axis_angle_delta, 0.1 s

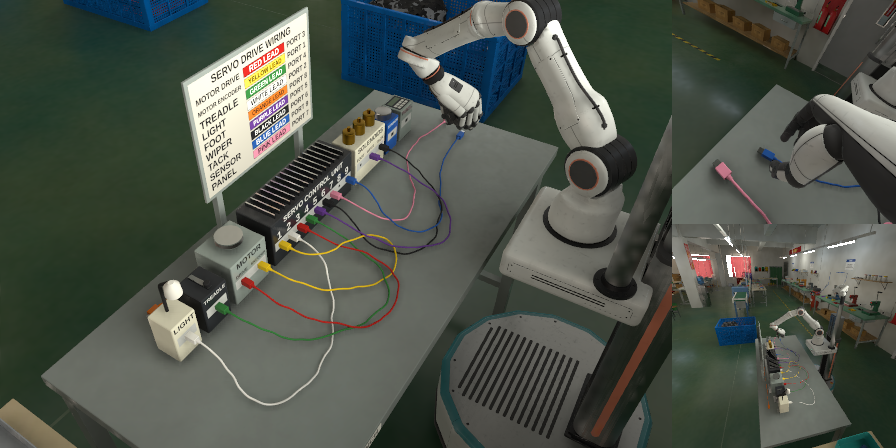R 506 -318 66, 3 -25 -97, -100 -9 -1, 26, tips 21 34 176, 22 99 178, 9 62 105, -14 57 94, -30 55 84. Base. Camera -27 1218 1095, 40 -62 -67, -85 -53 -1

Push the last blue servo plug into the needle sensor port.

position: 0.0 0.0 -0.5; rotation: -0.17 -0.77 -0.61 0.8; gripper: 2.5; thumb: 0.0 0.0 0.0; index: 0.0 0.0 0.0; middle: 0.0 0.0 0.0; ring: 0.0 0.0 0.0; little: 0.0 0.0 0.0
base: 0.0 0.0 0.0
